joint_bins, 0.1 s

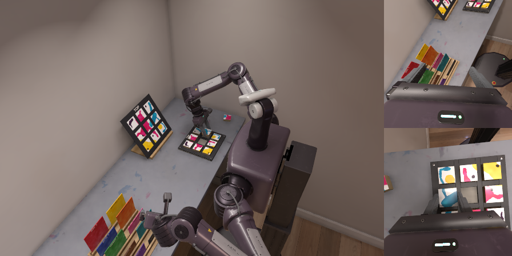R joints 119 44 -143 90 -80 35 122, 415 -352 50, -41 0 -91, 0 100 0, 45. L joints 86 137 -51 138 -65 52 -132, 284 352 286, 49 -47 -73, -86 -40 -32, 110. Torso joints 703. Base. Camera -65 734 1180, 34 -65 -68, -89 -45 -3

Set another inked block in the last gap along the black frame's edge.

126 128 128 127 129 127 128 82 128 128 128 128 128 128 128 255 128 128 128 128
